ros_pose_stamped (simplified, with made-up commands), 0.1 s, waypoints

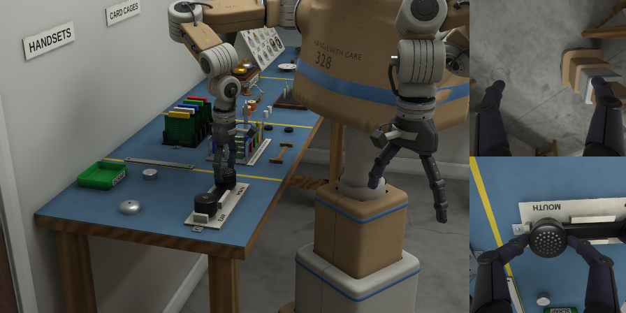R 303 -204 57, 0 0 -100, 84 54 0, 52, tips 0 -34 146, 0 34 147. L 360 435 266, 0 0 -100, 0 -100 0, 126, tips 0 75 146, 0 -74 147. Base. Camera 1124 1047 754, -52 -76 -40, -82 57 -2
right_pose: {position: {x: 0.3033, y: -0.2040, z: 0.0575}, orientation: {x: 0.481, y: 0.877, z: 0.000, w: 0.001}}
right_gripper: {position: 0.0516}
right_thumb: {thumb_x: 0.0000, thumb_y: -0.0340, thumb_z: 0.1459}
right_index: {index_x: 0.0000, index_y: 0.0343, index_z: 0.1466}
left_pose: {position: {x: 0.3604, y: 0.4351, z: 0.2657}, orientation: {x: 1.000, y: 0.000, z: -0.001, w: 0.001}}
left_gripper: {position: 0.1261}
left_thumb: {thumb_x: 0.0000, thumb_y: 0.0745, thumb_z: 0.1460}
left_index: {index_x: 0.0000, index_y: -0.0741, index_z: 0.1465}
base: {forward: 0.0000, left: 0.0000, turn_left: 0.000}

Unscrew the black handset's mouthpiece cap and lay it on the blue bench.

right_pose: {position: {x: 0.3027, y: -0.2041, z: 0.0571}, orientation: {x: 0.475, y: 0.880, z: 0.000, w: 0.001}}
right_gripper: {position: 0.0358}
right_thumb: {thumb_x: 0.0000, thumb_y: -0.0095, thumb_z: 0.1384}
right_index: {index_x: 0.0000, index_y: -0.0017, index_z: 0.1341}
left_pose: {position: {x: 0.3604, y: 0.4353, z: 0.2663}, orientation: {x: 1.000, y: 0.000, z: 0.000, w: 0.000}}
